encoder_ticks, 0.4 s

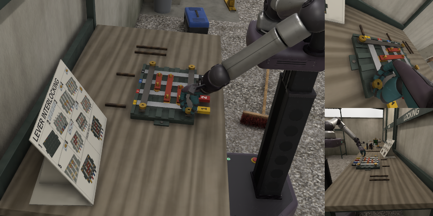R joints -91 72 -48 109 26 27 90, 384 225 59, 1 1 -100, 64 -77 -1, 20, tips 11 29 124, 25 61 125, 6 66 125, -10 42 56, -22 42 51. Torso joints 844. Base. Camera 512 1410 951, -2 -80 -60, -100 -2 5
1009,2872,1507,3290,2349,2359,3077,20,11,29,124,25,61,125,6,66,125,-10,42,56,-22,42,51,844,0,0,2048

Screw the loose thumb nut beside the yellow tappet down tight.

1040,2910,1474,3197,2396,2575,3227,0,26,52,116,21,49,121,6,54,120,-11,43,56,-22,42,51,844,0,0,2048
